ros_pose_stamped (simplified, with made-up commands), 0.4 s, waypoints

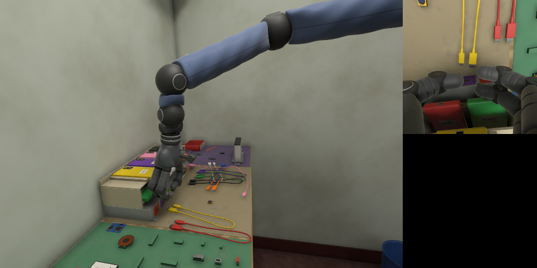R 893 46 866, 14 0 -99, -5 100 0, 18, tips 0 -21 158, 15 19 160, -15 19 160. Base. Camera 495 499 1200, 49 -84 -23, -87 -49 -5
pose: {position: {x: 0.8931, y: 0.0463, z: 0.8660}, orientation: {x: -0.023, y: 0.997, z: 0.000, w: 0.068}}
gripper: {position: 0.0180}
thumb: {thumb_x: 0.0000, thumb_y: -0.0211, thumb_z: 0.1583}
index: {index_x: 0.0152, index_y: 0.0193, index_z: 0.1602}
middle: {middle_x: -0.0152, middle_y: 0.0194, middle_z: 0.1598}
base: {forward: 0.0000, left: 0.0000, turn_left: 0.000}

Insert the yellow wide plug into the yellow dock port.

pose: {position: {x: 0.8727, y: 0.0509, z: 0.8066}, orientation: {x: -0.019, y: 0.997, z: -0.061, w: 0.053}}
gripper: {position: 0.0182}
thumb: {thumb_x: 0.0000, thumb_y: -0.0212, thumb_z: 0.1584}
index: {index_x: 0.0152, index_y: 0.0195, index_z: 0.1605}
middle: {middle_x: -0.0152, middle_y: 0.0195, middle_z: 0.1595}
base: {forward: 0.0000, left: 0.0001, turn_left: 0.001}
